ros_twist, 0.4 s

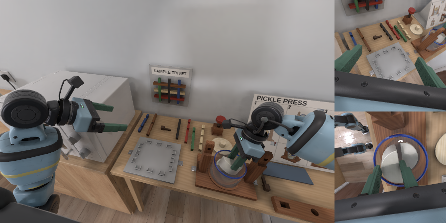R 468 -160 135, -18 19 -97, 98 3 -18, 38. L 448 262 287, 62 -53 -58, -64 -77 1, 110. Base. Camera 161 19 591, 75 17 -64, 22 -98 0

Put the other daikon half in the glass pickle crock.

right_twist: {linear: {x: -0.009, y: -0.002, z: -0.089}, angular: {x: 0.02, y: 0.01, z: 0.00}}
right_gripper: {position: 0.032}
left_twist: {linear: {x: 0.000, y: 0.000, z: 0.000}, angular: {x: 0.00, y: 0.00, z: 0.00}}
left_gripper: {position: 0.110}
cmd_vel: {linear: {x: 0.000, y: 0.000}, angular: {z: 0.000}}
